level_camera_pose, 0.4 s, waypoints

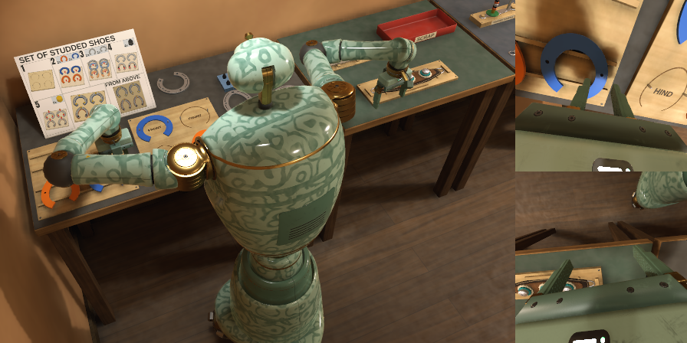R 456 1193 1332, 0 100 0, -86 0 -51, 110. L -474 1247 1089, 0 100 0, 91 0 42, 38. Base. Camera 1303, -1 77 64, 100 1 0
R614798583500600500414500449110 L381812522500600500591500542038 B500500500

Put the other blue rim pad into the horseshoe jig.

L382821522500600499591500541038
